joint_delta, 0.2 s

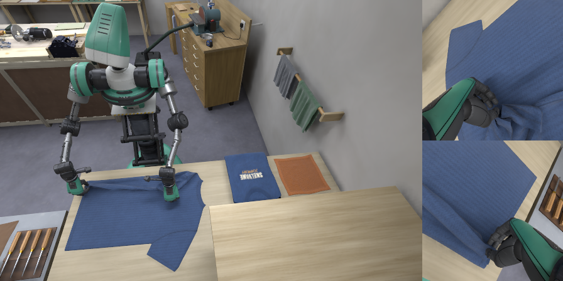R joints 33 28 -22 84 32 -96 18, 491 -254 36, -51 0 -86, 86 -2 -51, 6, tips 15 37 124, 20 57 125, 4 58 125, -12 56 122, -27 57 109. L joints 56 18 -35 51 35 -84 14, 593 215 43, -47 0 -88, -88 1 47, 5, tips 15 -38 123, 21 -57 125, 4 -58 125, -13 -58 122, -28 -59 109. Torso joints 291. Base. Camera 1129 353 1126, -63 10 -77, 13 99 2

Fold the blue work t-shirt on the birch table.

R484507504524494518506512t499491501i501508500m500507500r500508500l499509500 L486510504528498509507514t500510502i500493501m500493501r500493500l500493500 B500500500
